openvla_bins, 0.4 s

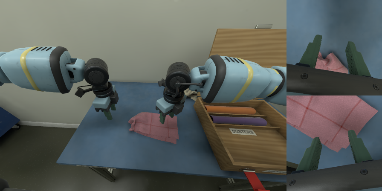R 106 99 427, 1 74 67, 83 -38 41, 48. L -148 80 445, 0 75 66, 8 -66 74, 43. Base. Head 5 42. Camera 449, 0 -74 -67

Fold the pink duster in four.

141 140 130 128 87 92 103 159 134 126 128 131 131 94 128 128 128 128 128
